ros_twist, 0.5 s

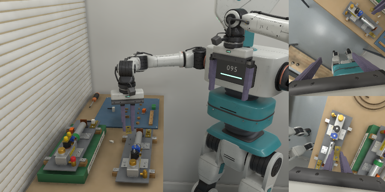R 523 -224 132, 0 0 -100, 84 -55 0, 23. L 291 78 324, 0 0 -100, 0 -100 0, 128. Base. Camera 1098 562 664, -60 -71 -37, -76 65 0

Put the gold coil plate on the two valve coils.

right_twist: {linear: {x: 0.058, y: 0.149, z: -0.019}, angular: {x: -0.01, y: 0.01, z: -0.34}}
right_gripper: {position: 0.000}
left_twist: {linear: {x: 0.000, y: 0.000, z: 0.000}, angular: {x: 0.00, y: 0.00, z: 0.00}}
left_gripper: {position: 0.128}
cmd_vel: {linear: {x: 0.000, y: 0.000}, angular: {z: 0.000}}
